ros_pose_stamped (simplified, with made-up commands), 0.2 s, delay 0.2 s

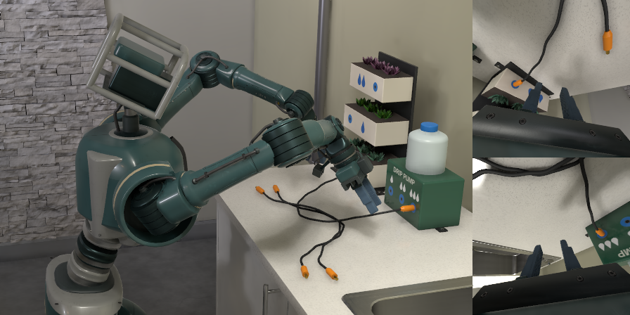R 579 -173 102, 48 -33 -81, 57 82 1, 36. L 570 185 101, 39 35 -85, -67 74 -1, 36. Base. Camera -196 -1672 791, 26 91 -33, 96 -27 2
right_pose: {position: {x: 0.5791, y: -0.1729, z: 0.1020}, orientation: {x: 0.287, y: 0.908, z: -0.087, w: 0.292}}
right_gripper: {position: 0.0364}
left_pose: {position: {x: 0.5698, y: 0.1853, z: 0.1011}, orientation: {x: -0.347, y: 0.898, z: 0.094, w: 0.256}}
left_gripper: {position: 0.0364}
base: {forward: 0.0000, left: 0.0000, turn_left: 0.000}

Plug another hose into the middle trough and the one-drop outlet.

right_pose: {position: {x: 0.4805, y: -0.2501, z: 0.0982}, orientation: {x: 0.483, y: 0.811, z: -0.165, w: 0.285}}
left_pose: {position: {x: 0.4759, y: 0.1926, z: 0.0985}, orientation: {x: -0.557, y: 0.781, z: 0.163, w: 0.230}}
base: {forward: 0.0002, left: 0.0000, turn_left: 0.000}
